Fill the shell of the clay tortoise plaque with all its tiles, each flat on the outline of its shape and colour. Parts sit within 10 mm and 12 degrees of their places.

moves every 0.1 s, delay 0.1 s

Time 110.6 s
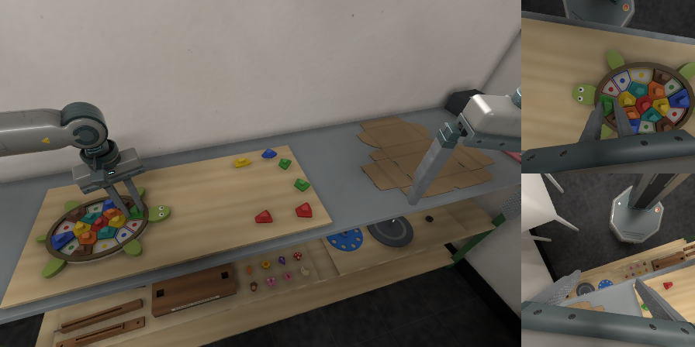C545 R577580312500600500402500520128e650534274 L415635350500600500416500446023e349550300

L509475505500501500500
L519481512500502500514
L535488525500504500500
L550491537500505500500e540488554
L561492544500506500500e550487561
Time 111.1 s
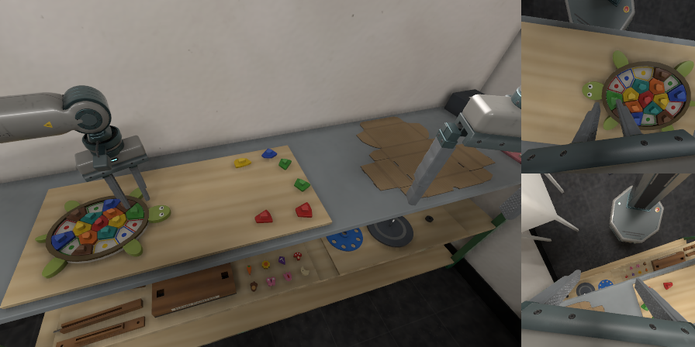C545 R578579312500600500402500520128e650534274 L422627356500600500415500448037e356547310

L565493547500507500500e558489562
L566494547501507500500e562492558
L565495547501507500500
L565497546501507500500
L565499547501507499500
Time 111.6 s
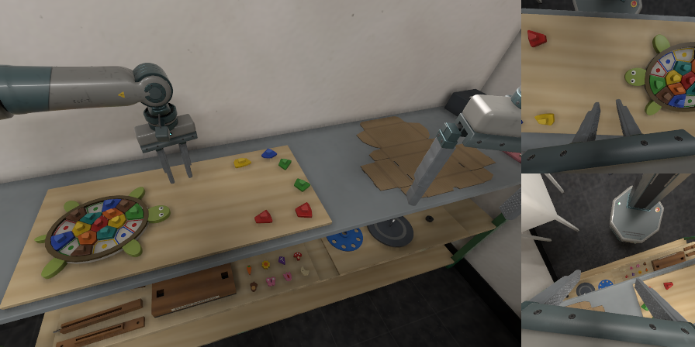C545 R577579312500600500402500520128e650534274 L449625376499600499410499457037e380543334

L565501547501507499500
L564503547501507499500
L558506543501506500500
L551510537501505500500e564509523
L538514527501504500500
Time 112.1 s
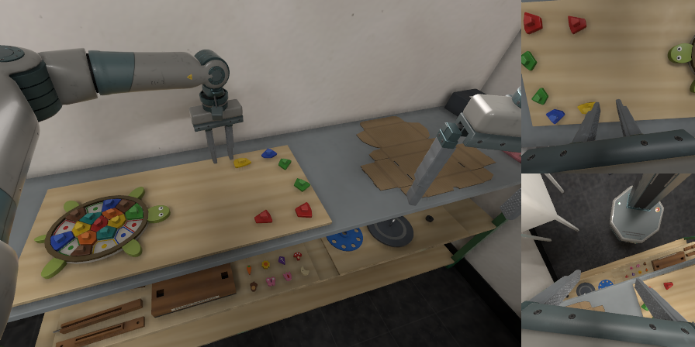C545 R577579311500600500402500520128e650534274 L475626395500600499406499466037e409546347

L525517518
L512513510
hold
L501502501501501499500
hold
